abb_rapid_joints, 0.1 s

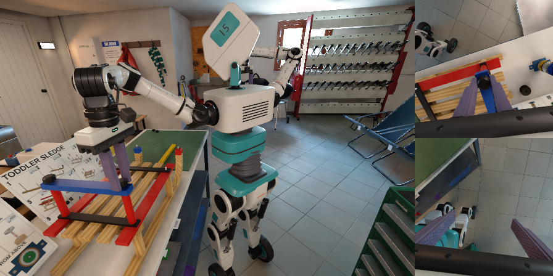R joints -3 131 33 110 -41 97 -143, 321 -300 366, 0 0 -100, 0 -100 0, 128. L joints 152 49 34 90 -125 -91 59, -146 608 302, 0 0 -100, -60 80 0, 29. Torso joints 389. Base. Camera -625 647 602, 76 -51 -40, -57 -82 -4
T_ROB_R: MoveAbsJ [-2.5,131.0,33.0,110.4,-41.4,97.0,-143.0], vmax, fine, tool0;
T_ROB_R: g_MoveTo 128.0;
T_ROB_L: MoveAbsJ [152.3,49.0,33.8,89.6,-125.5,-91.2,58.6], vmax, fine, tool0;
T_ROB_L: g_MoveTo 28.7;
Set_torso [388.6];
Set_base [0.0,0.0,0.0];

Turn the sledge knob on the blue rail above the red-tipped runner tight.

T_ROB_R: MoveAbsJ [-2.5,131.1,33.0,110.4,-41.3,97.0,-143.0], vmax, fine, tool0;
T_ROB_L: MoveAbsJ [154.0,47.6,34.5,89.3,-127.3,-89.7,51.5], vmax, fine, tool0;
T_ROB_L: g_MoveTo 20.7;
